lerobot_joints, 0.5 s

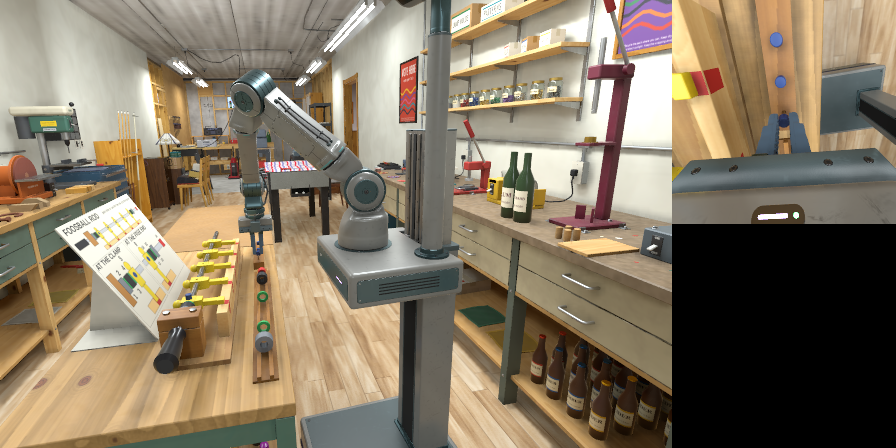R joints 10 43 -43 125 56 34 0, 344 -292 47, 0 0 -100, -100 8 0, 12. Torso joints 590. Base. Camera 408 988 457, -25 -93 -25, -96 27 -3
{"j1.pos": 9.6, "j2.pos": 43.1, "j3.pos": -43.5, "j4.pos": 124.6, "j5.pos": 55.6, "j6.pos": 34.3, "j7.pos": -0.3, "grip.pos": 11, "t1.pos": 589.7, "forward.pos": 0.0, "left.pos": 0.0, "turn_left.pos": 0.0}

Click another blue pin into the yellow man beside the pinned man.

{"j1.pos": -7.4, "j2.pos": 35.0, "j3.pos": -54.0, "j4.pos": 125.7, "j5.pos": 44.3, "j6.pos": 41.1, "j7.pos": 17.1, "grip.pos": 0, "t1.pos": 589.6, "forward.pos": 0.0, "left.pos": 0.0, "turn_left.pos": 0.0}
